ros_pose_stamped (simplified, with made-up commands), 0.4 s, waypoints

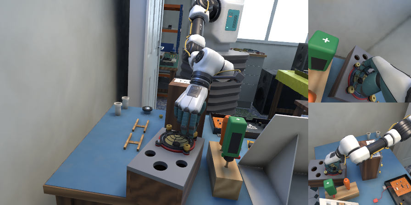R 551 -588 153, 0 0 -100, 52 -86 0, 21, tips 15 29 124, 24 65 126, 6 65 125, -10 41 66, -21 39 59. Base. Camera 987 -962 456, -82 45 -36, 46 89 7
pose: {position: {x: 0.5511, y: -0.5881, z: 0.1529}, orientation: {x: 0.963, y: 0.268, z: 0.000, w: 0.001}}
gripper: {position: 0.0208}
thumb: {thumb_x: 0.0153, thumb_y: 0.0293, thumb_z: 0.1240}
index: {index_x: 0.0237, index_y: 0.0654, index_z: 0.1255}
middle: {middle_x: 0.0062, middle_y: 0.0649, middle_z: 0.1250}
ring: {ring_x: -0.0101, ring_y: 0.0406, ring_z: 0.0660}
little: {little_x: -0.0215, little_y: 0.0391, little_z: 0.0592}
base: {forward: 0.0000, left: 0.0000, turn_left: 0.000}

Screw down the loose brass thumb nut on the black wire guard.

pose: {position: {x: 0.5471, y: -0.5826, z: 0.1663}, orientation: {x: 0.921, y: 0.391, z: 0.000, w: 0.001}}
gripper: {position: 0.0218}
thumb: {thumb_x: 0.0154, thumb_y: 0.0283, thumb_z: 0.1242}
index: {index_x: 0.0236, index_y: 0.0655, index_z: 0.1255}
middle: {middle_x: 0.0058, middle_y: 0.0644, middle_z: 0.1253}
ring: {ring_x: -0.0102, ring_y: 0.0406, ring_z: 0.0661}
little: {little_x: -0.0212, little_y: 0.0391, little_z: 0.0591}
base: {forward: 0.0001, left: 0.0000, turn_left: 0.000}
